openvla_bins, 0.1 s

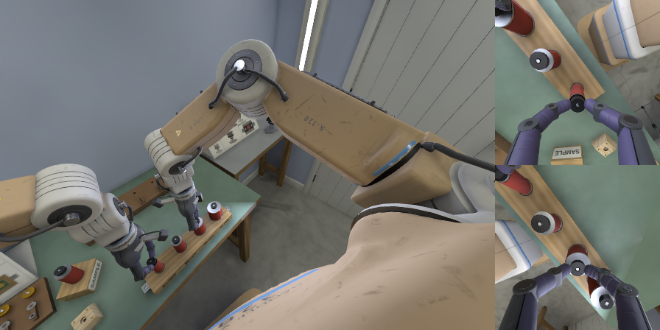R -170 181 544, 0 73 68, -20 -67 72, 17, tips 0 -17 146, 0 17 146. L -269 264 456, 0 73 68, 26 66 -70, 17, tips 0 18 146, 0 -16 147. Base. Camera 610, 0 -73 -69

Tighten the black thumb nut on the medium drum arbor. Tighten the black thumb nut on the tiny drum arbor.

128 128 128 128 151 150 5 128 128 128 128 128 128 128 128 128 128 153 151 4 128 128 128 128 128 128 128 128 128
